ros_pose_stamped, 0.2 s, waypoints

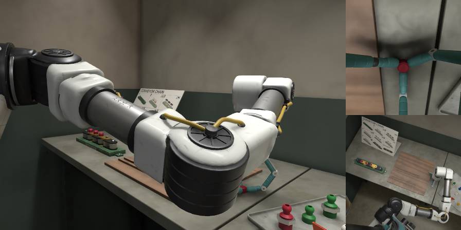R -30 -652 -18, 0 0 -100, -99 15 0, 16, tips 0 -14 166, 12 7 167, -12 7 167. Base. Camera -530 -242 285, 92 -37 -13, -37 -93 2
pose: {position: {x: -0.0303, y: -0.6516, z: -0.0177}, orientation: {x: 0.651, y: -0.759, z: 0.000, w: 0.000}}
gripper: {position: 0.0155}
thumb: {thumb_x: 0.0000, thumb_y: -0.0142, thumb_z: 0.1662}
index: {index_x: 0.0123, index_y: 0.0071, index_z: 0.1672}
middle: {middle_x: -0.0124, middle_y: 0.0068, middle_z: 0.1669}
base: {forward: 0.0000, left: 0.0000, turn_left: 0.000}

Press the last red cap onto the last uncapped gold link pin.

pose: {position: {x: -0.0303, y: -0.6516, z: -0.0077}, orientation: {x: 0.651, y: -0.759, z: 0.000, w: 0.000}}
gripper: {position: 0.0008}
thumb: {thumb_x: 0.0000, thumb_y: -0.0097, thumb_z: 0.1641}
index: {index_x: 0.0046, index_y: 0.0032, index_z: 0.1628}
middle: {middle_x: -0.0057, middle_y: 0.0026, middle_z: 0.1634}
base: {forward: -0.0001, left: -0.0006, turn_left: 0.001}
